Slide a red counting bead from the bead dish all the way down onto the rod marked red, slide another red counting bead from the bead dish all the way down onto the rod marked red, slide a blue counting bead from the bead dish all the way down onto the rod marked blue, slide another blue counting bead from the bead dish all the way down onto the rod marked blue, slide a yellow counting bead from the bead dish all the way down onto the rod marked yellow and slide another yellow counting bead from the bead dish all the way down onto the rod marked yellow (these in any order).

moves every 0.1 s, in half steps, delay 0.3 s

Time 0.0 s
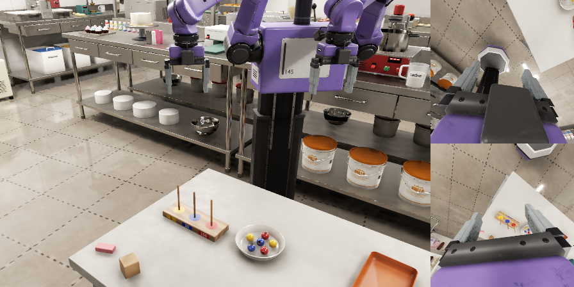C525 R480576495500600500599500515094e537495550 L580573485500600500401500486094e631505551

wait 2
R504506499504496501500
R512514497511488503500
R519526494518476505500e495508483
R527536492527466507500e491510478
R534546488533456507500e489514470
R542554486540446509500e490520459
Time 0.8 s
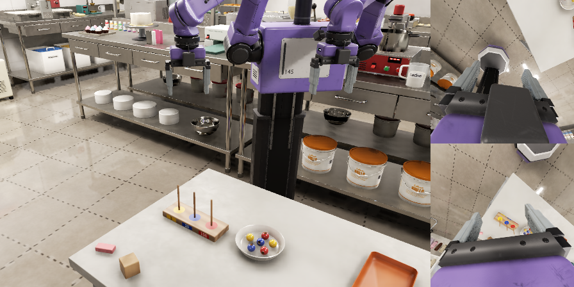C525 R480577495499600503598500518094e537495549 L580573485500600500401500486094e631505551

R550560479543436510500e491524455
R557566473545428512500e487530450
R564568464547420511500e486536446
R572570456545412512500e485542442
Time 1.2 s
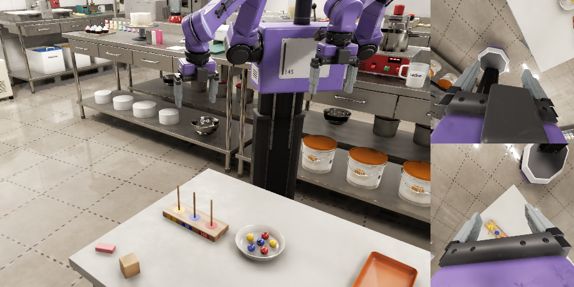C525 R486585493491597521590499543094e536498545 L580573485500600500401500486094e631505551

R583568444543406510500e485546442
R594568430536402508500e483550442
R607564418528400504500e483554442
R621558408520402503500e481558443
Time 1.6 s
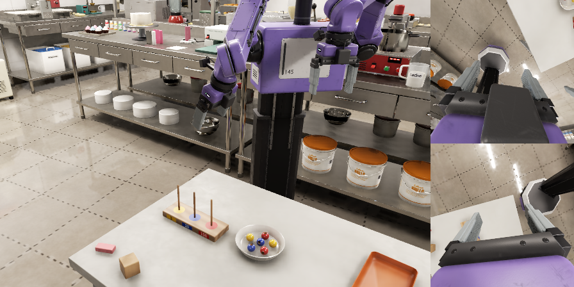C525 R499598486467586539557485581094e533505533 L580573485500600500401500486094e631505551

R634550402510404499500e480562446
R640540396501408496500e477564451
R641528393493414492500e474568454
R635514391488422489500e470570457
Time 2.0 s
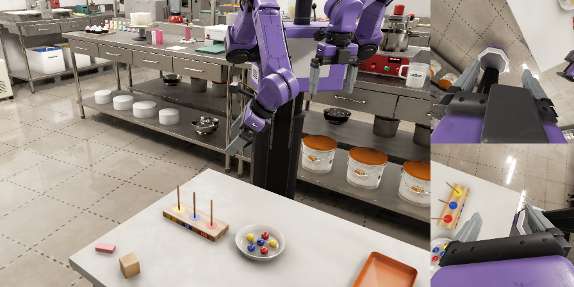C525 R515607473448580529512473596094e531512526 L580573485500600500401500486094e631505551

R621500389483432486500e469572459
R599488389477442486500e466572462
R572476391473454487500e464570469
R543468393472466490500e463572473
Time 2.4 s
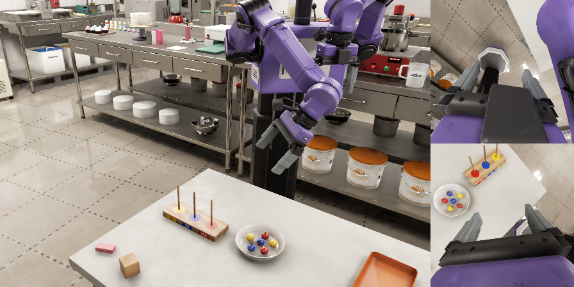C525 R538611456444583501465475590094e528524517 L580573485500600500401500486094e631505551

R513460396471478492500e462570478
R485460402472488496500e466566483
R459462412474496497500e465558487
R442468423477502501500e468554491
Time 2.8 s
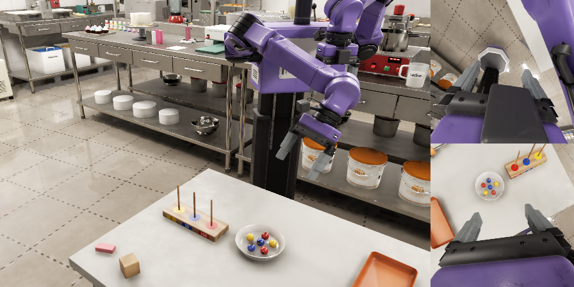C525 R550607436453584474440492580094e521539511 L580573485500600500401500486094e631505551

R429474436480506502500e467550493
R424480448484508503500e470540496
R427484459487510504500e475534499
R437488471491508505500e481524499
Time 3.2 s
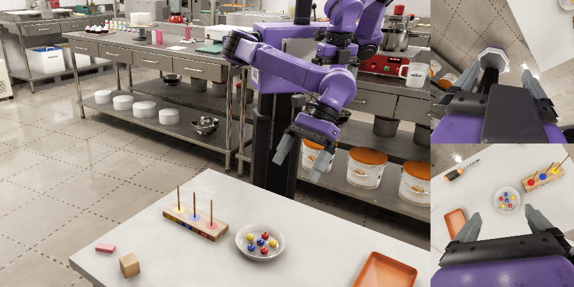C525 R543601423454581464440502580094e517546509 L580573485500600500401500486094e631505551

R448494480493508504500e484524501
R465496487
hold
hold
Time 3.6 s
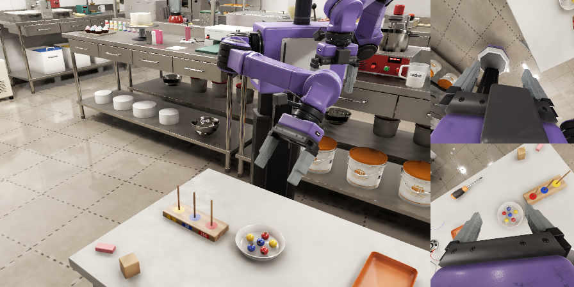C525 R532599417451578461444506582094e513553509 L580573485500600500401500486094e631505551

hold
hold
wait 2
R500506500e500506500 L500506500e500506500
R500518500e500520500 L500518500e500518500
